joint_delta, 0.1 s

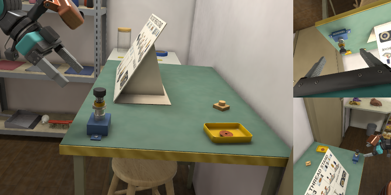R joints 0 -17 125 0 26 0, 628 0 145, 73 0 -69, 0 100 0, 108. Camera 832 -602 335, -2 93 -36, 100 5 7

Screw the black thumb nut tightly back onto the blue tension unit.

done
